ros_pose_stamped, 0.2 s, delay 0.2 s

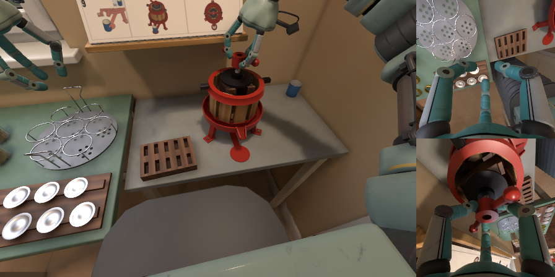R 566 -202 286, 9 26 -96, -53 83 17, 37, tips 0 -24 145, 24 14 146, -24 14 145. L 485 258 329, 6 -15 -99, 31 -94 16, 37, tips 0 27 146, 22 -13 146, -23 -13 146. Base. Head -11 51. Camera 101 -15 523, 61 -12 -78, -19 -98 0
right_pose: {position: {x: 0.5664, y: -0.2021, z: 0.2864}, orientation: {x: -0.270, y: 0.953, z: 0.114, w: 0.081}}
right_gripper: {position: 0.0365}
right_thumb: {thumb_x: 0.0000, thumb_y: -0.0241, thumb_z: 0.1453}
right_index: {index_x: 0.0235, index_y: 0.0137, index_z: 0.1457}
right_middle: {middle_x: -0.0236, middle_y: 0.0139, middle_z: 0.1455}
left_pose: {position: {x: 0.4848, y: 0.2576, z: 0.3289}, orientation: {x: 0.984, y: 0.160, z: 0.016, w: 0.080}}
left_gripper: {position: 0.0370}
left_thumb: {thumb_x: 0.0000, thumb_y: 0.0272, thumb_z: 0.1462}
left_index: {index_x: 0.0225, index_y: -0.0135, index_z: 0.1461}
left_middle: {middle_x: -0.0225, middle_y: -0.0131, middle_z: 0.1461}
base: {forward: 0.0000, left: 0.0000, turn_left: 0.000}
head: {pan: -0.195, tilt: 0.891}

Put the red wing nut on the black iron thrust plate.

right_pose: {position: {x: 0.5664, y: -0.2016, z: 0.2858}, orientation: {x: -0.366, y: 0.920, z: 0.119, w: 0.073}}
right_gripper: {position: 0.0215}
right_thumb: {thumb_x: 0.0000, thumb_y: -0.0074, thumb_z: 0.1376}
right_index: {index_x: -0.0034, index_y: -0.0002, index_z: 0.1298}
right_middle: {middle_x: 0.0022, middle_y: 0.0013, middle_z: 0.1326}
left_thumb: {thumb_x: 0.0000, thumb_y: 0.0277, thumb_z: 0.1469}
left_index: {index_x: 0.0223, index_y: -0.0131, index_z: 0.1460}
left_middle: {middle_x: -0.0227, middle_y: -0.0131, middle_z: 0.1460}
